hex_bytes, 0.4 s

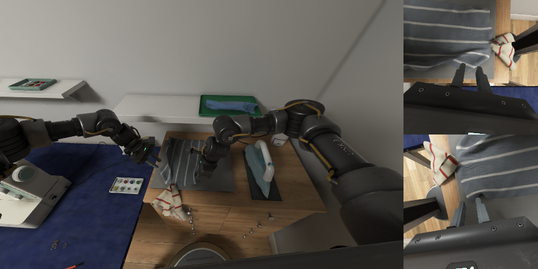R -16 571 311, -34 94 1, 2 0 100, 25. L -221 569 369, 46 88 -7, -23 4 -97, 26. Base. Head -5 45. Camera 1524, 0 71 71, 100 0 0

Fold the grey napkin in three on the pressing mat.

7D885B96E8367577B0C6D79570C96B6E880D922C5D800800800800800
